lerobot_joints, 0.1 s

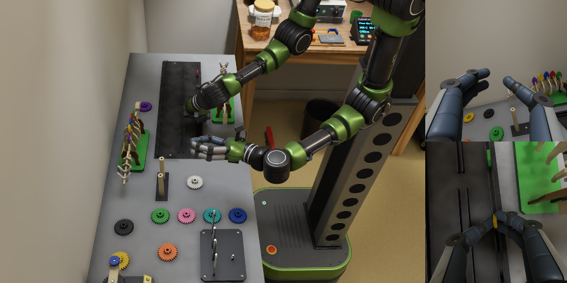R joints -34 13 64 -44 -65 -141, 507 -75 904, -8 -46 -88, -100 3 8, 0, tips 0 -10 145, 12 7 146, -12 7 146. L joints 32 -17 100 85 -71 -25, 526 280 1127, 99 -5 12, -1 -94 -34, 22, tips 0 20 145, 12 -19 147, -12 -19 147. Torso joints 830. Base. Camera 546 1059 1945, -6 -69 -72, -100 4 5
{"right_j1.pos": -34.0, "right_j2.pos": 13.3, "right_j3.pos": 64.5, "right_j4.pos": -44.4, "right_j5.pos": -65.3, "right_j6.pos": -140.6, "right_grip.pos": 0, "right_thumb_x.pos": 0.0, "right_thumb_y.pos": -10.2, "right_thumb_z.pos": 144.5, "right_index_x.pos": 11.5, "right_index_y.pos": 6.6, "right_index_z.pos": 146.1, "right_middle_x.pos": -11.5, "right_middle_y.pos": 6.9, "right_middle_z.pos": 146.1, "left_j1.pos": 31.6, "left_j2.pos": -17.0, "left_j3.pos": 100.3, "left_j4.pos": 84.7, "left_j5.pos": -71.5, "left_j6.pos": -24.7, "left_grip.pos": 17, "left_thumb_x.pos": 0.0, "left_thumb_y.pos": 20.2, "left_thumb_z.pos": 145.2, "left_index_x.pos": 11.5, "left_index_y.pos": -18.6, "left_index_z.pos": 147.0, "left_middle_x.pos": -11.5, "left_middle_y.pos": -19.2, "left_middle_z.pos": 146.6, "t1.pos": 830.1, "forward.pos": 0.0, "left.pos": 0.0, "turn_left.pos": 0.0}

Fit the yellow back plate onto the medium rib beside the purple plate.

{"right_j1.pos": -34.0, "right_j2.pos": 12.9, "right_j3.pos": 66.4, "right_j4.pos": -43.9, "right_j5.pos": -66.4, "right_j6.pos": -141.8, "right_grip.pos": 0, "right_thumb_x.pos": 0.0, "right_thumb_y.pos": 6.8, "right_thumb_z.pos": 136.0, "right_index_x.pos": 11.5, "right_index_y.pos": -6.7, "right_index_z.pos": 140.0, "right_middle_x.pos": -11.5, "right_middle_y.pos": -6.6, "right_middle_z.pos": 140.1, "left_j1.pos": 31.6, "left_j2.pos": -17.0, "left_j3.pos": 100.3, "left_j4.pos": 84.7, "left_j5.pos": -71.5, "left_j6.pos": -24.7, "left_grip.pos": 17, "left_thumb_x.pos": 0.0, "left_thumb_y.pos": 20.3, "left_thumb_z.pos": 145.2, "left_index_x.pos": 11.5, "left_index_y.pos": -18.5, "left_index_z.pos": 147.1, "left_middle_x.pos": -11.5, "left_middle_y.pos": -19.3, "left_middle_z.pos": 146.5, "t1.pos": 830.1, "forward.pos": 0.0, "left.pos": -0.2, "turn_left.pos": 0.0}
